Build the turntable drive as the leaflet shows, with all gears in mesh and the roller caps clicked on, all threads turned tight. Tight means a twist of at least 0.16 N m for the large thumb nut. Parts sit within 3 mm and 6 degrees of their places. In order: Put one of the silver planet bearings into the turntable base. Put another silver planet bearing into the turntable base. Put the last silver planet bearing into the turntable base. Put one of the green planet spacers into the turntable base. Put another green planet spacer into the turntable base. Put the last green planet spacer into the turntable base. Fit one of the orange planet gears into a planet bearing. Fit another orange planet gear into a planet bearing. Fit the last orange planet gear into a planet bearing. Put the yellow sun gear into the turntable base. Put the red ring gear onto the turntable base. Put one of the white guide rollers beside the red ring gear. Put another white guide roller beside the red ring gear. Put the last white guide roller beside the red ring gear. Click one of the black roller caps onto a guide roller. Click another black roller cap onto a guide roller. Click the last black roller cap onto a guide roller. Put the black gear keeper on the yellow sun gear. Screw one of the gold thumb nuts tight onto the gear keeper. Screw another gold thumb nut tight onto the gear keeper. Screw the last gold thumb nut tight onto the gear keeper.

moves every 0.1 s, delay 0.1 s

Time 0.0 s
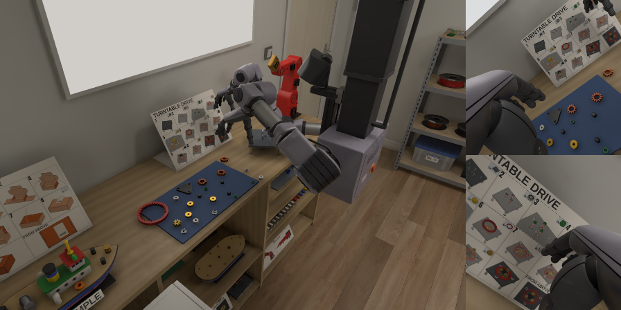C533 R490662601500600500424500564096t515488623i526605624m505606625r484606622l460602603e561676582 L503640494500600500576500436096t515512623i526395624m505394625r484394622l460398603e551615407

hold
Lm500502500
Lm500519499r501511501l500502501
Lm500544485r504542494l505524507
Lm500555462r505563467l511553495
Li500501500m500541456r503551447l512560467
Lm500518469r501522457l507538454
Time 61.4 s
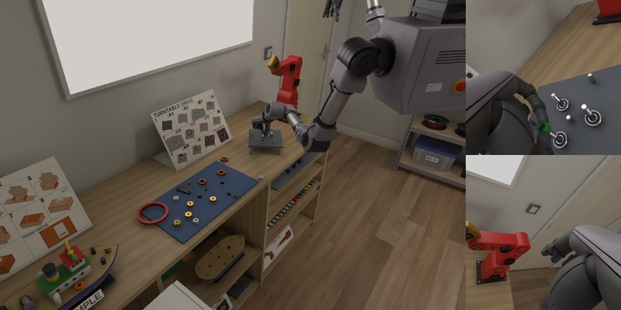C533 R615562640500600500483500599096t515488623i526605624m505606625r484606622l460602603e658576580 L539699606498600505544506410003t515466608i522443609m505455563r488457556l472460551e579650505

L500503500
L500503500
L500503500
L500504500
L500505500
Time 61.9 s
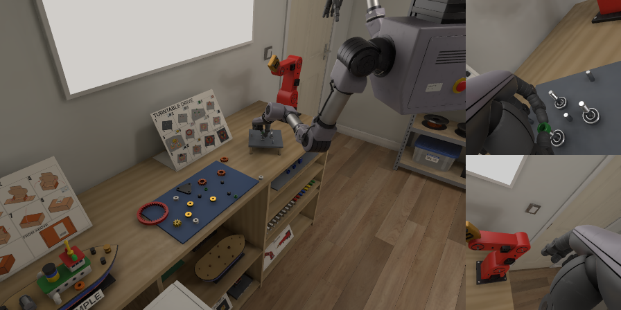C533 R615562640500600500483500599096t515488623i526605624m505606625r484606622l460602603e658576580 L539701606498600505544506410003t515466608i522443609m505455563r488457556l472460551e579650505

L500505500
L500505500500500501500
L500506500
L500506500
L499506500
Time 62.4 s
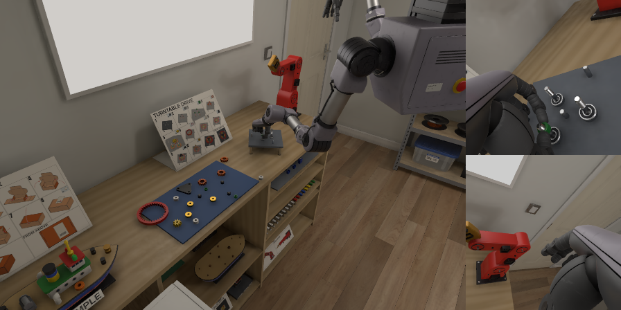C533 R615562640500600500483500599096t515488623i526605624m505606625r484606622l460602603e658576580 L539704606497600505544506410003t515466608i522443609m505455563r488457556l472460551e579651506

L500506500
L500505500
L500505500
L500505500
hold
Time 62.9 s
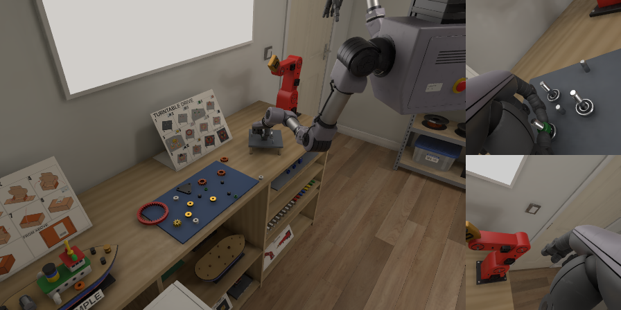C533 R615562640500600500483500599096t515488623i526605624m505606625r484606622l460602603e658576580 L539707606497600505544506410003t515466608i522443609m505455563r488457556l472460551e580651506

hold
hold
Lt501497499i500504498
Lt500499500i500501500
Lt500501500i500499500
hold
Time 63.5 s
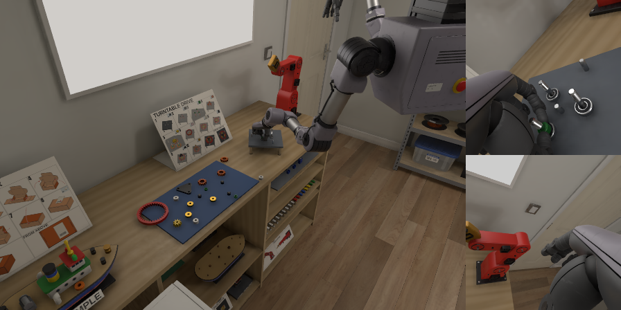C533 R615562640500600500483500599096t515488623i526605624m505606625r484606622l460602603e658576580 L539707606497600505544506410003t515467608i522442610m505455563r488457556l472460551e580651506

Lt500501500i500499500
Lt500501500i500499500
Lt500505500i500496500
hold
Lt500502500i500496500m500501503r500501503l500501502
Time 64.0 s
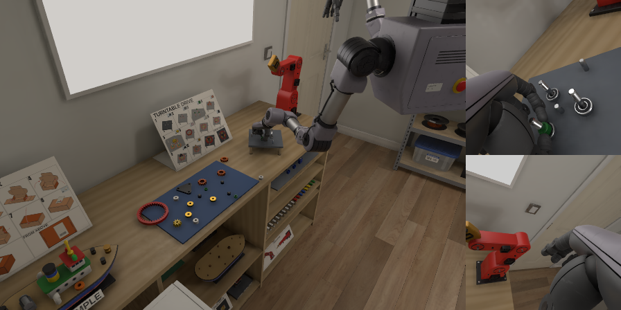C533 R615562640500600500483500599096t515488623i526605624m505606625r484606622l460602603e658576580 L539707606497600505544506410009t515470608i522439610m505455563r488457556l472460551e580651506

Lm500501506r500502506l500502505
L500498500r500503507l501502506
L500492500m500500506r500501505l500501505
L500485500m500500506r500500504l500501503
L500479500l500500502
